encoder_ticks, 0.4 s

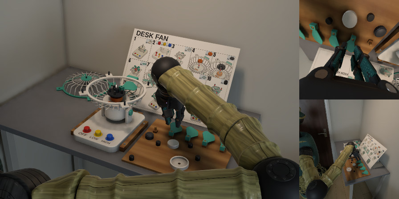R joints 148 78 43 126 -96 -77 55, 632 -434 898, 43 -7 -90, 16 99 -1, 22. Torso joints 430. Camera -397 -620 1543, 84 23 -49, 28 -96 4
3733,2931,2539,3484,952,1168,2675,22,430

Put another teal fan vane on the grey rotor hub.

3731,2932,2537,3486,948,1171,2678,22,430
